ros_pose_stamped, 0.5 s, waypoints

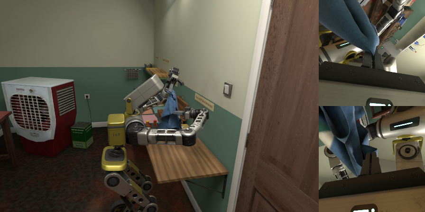R 345 8 1103, -79 60 -10, -60 -80 0, 3. L 313 57 1247, -35 -74 -57, 16 -65 74, 4. Base. Camera -29 -1246 1570, 19 93 -31, 98 -19 3
right_pose: {position: {x: 0.3450, y: 0.0080, z: 1.1033}, orientation: {x: -0.704, y: 0.235, z: 0.635, w: 0.214}}
right_gripper: {position: 0.0028}
left_pose: {position: {x: 0.3128, y: 0.0573, z: 1.2466}, orientation: {x: 0.886, y: -0.003, z: -0.198, w: 0.419}}
left_gripper: {position: 0.0042}
base: {forward: 0.0000, left: 0.0000, turn_left: 0.000}

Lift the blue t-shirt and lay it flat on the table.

right_pose: {position: {x: 0.3609, y: -0.0074, z: 1.1152}, orientation: {x: -0.732, y: 0.219, z: 0.582, w: 0.279}}
right_gripper: {position: 0.0000}
left_pose: {position: {x: 0.3104, y: 0.0597, z: 1.2438}, orientation: {x: 0.886, y: -0.003, z: -0.198, w: 0.419}}
left_gripper: {position: 0.0000}
